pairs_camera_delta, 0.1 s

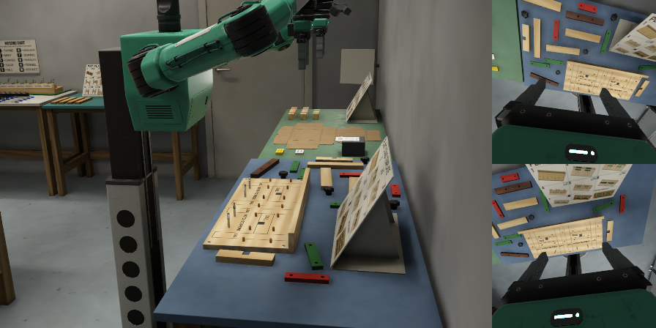R 168 -294 1556, 3 96 28, -18 29 -94, 110. L 266 -395 1908, 3 96 28, -18 29 -94, 110. Base. Camera 681, -3 -96 -29

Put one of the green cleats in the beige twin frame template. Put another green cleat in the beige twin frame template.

R: position x=+3 y=-1 z=+3 rotation rx=+0.1 ry=+3.8 rz=+1.2 grip=-40 | L: position x=-1 y=+4 z=+5 rotation rx=+0.0 ry=+1.4 rz=+0.5 grip=-40 | base forward=+0 left=+0 turn_left=+0.0
